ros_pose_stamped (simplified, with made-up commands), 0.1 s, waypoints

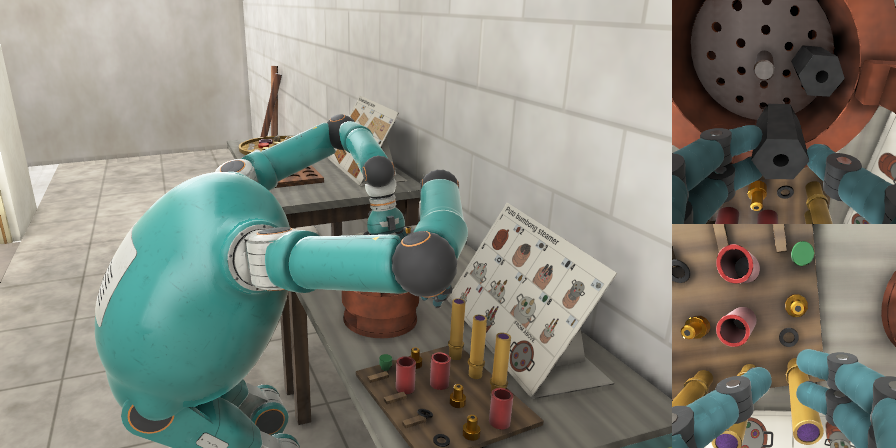R 417 -242 188, 0 2 -100, -1 100 2, 16, tips 0 -17 145, 12 16 147, -12 16 146. L 413 -35 159, 9 -18 -98, 100 1 9, 27, tips 0 23 145, 12 -22 146, -12 -20 147. Base. Camera -85 -1190 769, 28 89 -37, 95 -31 -2
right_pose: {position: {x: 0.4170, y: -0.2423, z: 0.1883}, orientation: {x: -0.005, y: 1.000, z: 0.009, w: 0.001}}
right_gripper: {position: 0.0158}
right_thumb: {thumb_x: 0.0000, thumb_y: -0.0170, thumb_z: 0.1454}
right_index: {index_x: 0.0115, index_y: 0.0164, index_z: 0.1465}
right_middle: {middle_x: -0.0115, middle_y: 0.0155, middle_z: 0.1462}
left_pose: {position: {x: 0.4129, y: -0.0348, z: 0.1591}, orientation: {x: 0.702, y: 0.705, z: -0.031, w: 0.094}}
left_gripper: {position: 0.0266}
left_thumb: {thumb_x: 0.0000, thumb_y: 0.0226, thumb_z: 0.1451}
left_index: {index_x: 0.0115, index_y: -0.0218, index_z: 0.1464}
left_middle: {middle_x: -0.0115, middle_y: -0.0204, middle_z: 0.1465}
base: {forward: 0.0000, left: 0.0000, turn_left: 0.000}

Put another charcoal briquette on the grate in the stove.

right_pose: {position: {x: 0.4168, y: -0.2424, z: 0.1885}, orientation: {x: -0.005, y: 1.000, z: 0.009, w: 0.001}}
right_gripper: {position: 0.0160}
right_thumb: {thumb_x: 0.0000, thumb_y: -0.0168, thumb_z: 0.1454}
right_index: {index_x: 0.0115, index_y: 0.0165, index_z: 0.1465}
right_middle: {middle_x: -0.0115, middle_y: 0.0153, middle_z: 0.1461}
left_pose: {position: {x: 0.4149, y: -0.0345, z: 0.1461}, orientation: {x: 0.702, y: 0.705, z: -0.031, w: 0.094}}
left_gripper: {position: 0.0125}
left_thumb: {thumb_x: 0.0000, thumb_y: 0.0169, thumb_z: 0.1433}
left_index: {index_x: 0.0115, index_y: -0.0171, index_z: 0.1446}
left_middle: {middle_x: -0.0115, middle_y: -0.0164, middle_z: 0.1450}
base: {forward: -0.0006, left: -0.0005, turn_left: 0.000}
